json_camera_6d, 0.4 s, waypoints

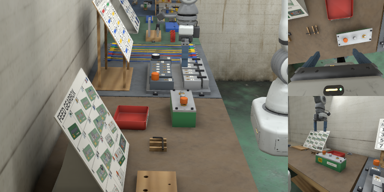R 141 -127 1648, -1 95 33, 10 -32 94, 110. Base. Camera 672, 1 -95 -33
{"arm": {"position": [0.141, -0.127, 1.648], "rotation": [-0.995, -0.044, 0.093, 0.102, -0.323, 0.941], "gripper": 0.110}, "base": [0.000, 0.000, 0.000]}

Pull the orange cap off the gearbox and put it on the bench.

{"arm": {"position": [0.141, -0.097, 1.666], "rotation": [-0.995, -0.044, 0.092, 0.102, -0.323, 0.941], "gripper": 0.072}, "base": [0.000, 0.000, 0.000]}
